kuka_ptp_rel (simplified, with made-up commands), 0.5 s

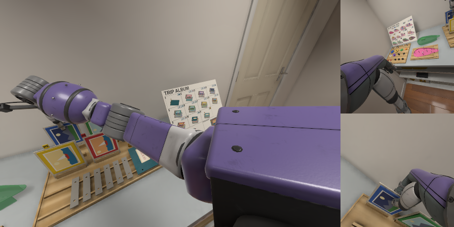R joints 108 20 -49 47 26 -82 48, 746 -269 153, 2 -2 -100, 83 -55 2, 0, tips 16 38 124, 22 52 126, 5 54 125, -12 54 121. L joints 98 119 -23 125 116 -85 21, 291 379 362, 0 0 -100, -100 0 0, 96, tips 15 12 123, 21 -106 124, 4 -106 125, -13 -107 122. Torso joints 380. Base. Head -65 30. Camera 140 -82 464, 36 -79 -50, -91 -42 0

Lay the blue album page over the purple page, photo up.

R: PTP_REL {A1 12.83, A2 -3.15, A3 5.20, A4 -6.19, A5 2.04, A6 -11.87, A7 -0.57}
R: GRIP(0.0)
L: PTP_REL {A1 -0.17, A2 -0.09, A3 0.14, A4 0.00, A5 -0.06, A6 0.00, A7 0.10}
